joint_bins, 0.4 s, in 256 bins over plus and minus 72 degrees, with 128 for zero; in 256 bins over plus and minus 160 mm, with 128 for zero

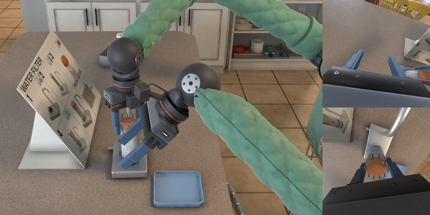R joints 123 2 -115 75 -52 78 122, 803 203 147, 0 0 -100, -86 -51 0, 58. L joints 94 68 -66 112 -112 83 45, 797 448 247, 71 6 -71, 8 -100 0, 72. Torso joints 531. Camera 748 1160 781, -3 -86 -52, -100 3 1

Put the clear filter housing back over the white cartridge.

129 128 126 128 130 127 140 168 128 128 128 128 128 128 128 168 128
